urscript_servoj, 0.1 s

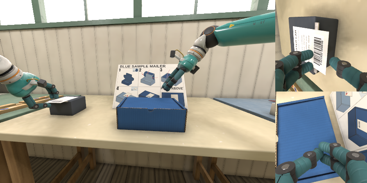R joints 97 57 -60 78 -70 67 -133, 615 -79 946, 9 60 -79, 99 -14 0, 0, tips 0 -5 145, 12 4 147, -12 5 146. L joints 81 104 -79 114 -129 31 -119, 568 434 885, 71 0 -71, -71 1 -71, 26, tips 0 23 145, 12 -21 146, -12 -21 146. Torso joints 412. Base. Camera 192 9 998, 98 9 -17, 9 -100 0
servoj([1.6860, 0.9861, -1.0446, 1.3684, -1.2148, 1.1768, -2.3184]) # right
rq_move(255) # right
set_thumb([0.000, -0.005, 0.145]) # right
set_index([0.012, 0.004, 0.147]) # right
set_middle([-0.012, 0.005, 0.146]) # right
servoj([1.4168, 1.8160, -1.3701, 1.9962, -2.2497, 0.5450, -2.0758]) # left
rq_move(202) # left
set_thumb([0.000, 0.023, 0.145]) # left
set_index([0.012, -0.021, 0.146]) # left
set_middle([-0.012, -0.021, 0.146]) # left
set_torso([0.412])
set_base([0.000, 0.000, 0.0000])

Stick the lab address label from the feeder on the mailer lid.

set_thumb([0.000, -0.003, 0.145]) # right
set_index([0.012, 0.002, 0.146]) # right
set_middle([-0.012, 0.003, 0.146]) # right
servoj([1.4184, 1.8091, -1.3683, 1.9873, -2.2458, 0.5462, -2.0810]) # left
rq_move(201) # left
set_index([0.012, -0.022, 0.147]) # left
set_base([0.000, 0.000, -0.0002])
